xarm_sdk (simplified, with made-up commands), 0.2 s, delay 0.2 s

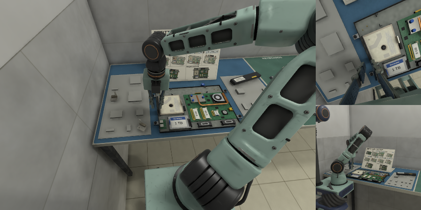R 371 94 922, 1 0 -100, -14 -99 0, 22. Base. Head -6 52. Camera -6 127 1399, 61 -6 -79, -10 -99 0
arm.set_servo_cartesian([370.7, 93.9, 922.5, -179.9, -0.8, -7.8])
arm.set_gripper_position(136)
base.move(0.0, 0.0, 0.0)
head.move(-5.9, 52.0)

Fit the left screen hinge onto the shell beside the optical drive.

arm.set_servo_cartesian([324.3, 139.7, 943.2, -180.1, -0.1, -23.7])
arm.set_gripper_position(232)
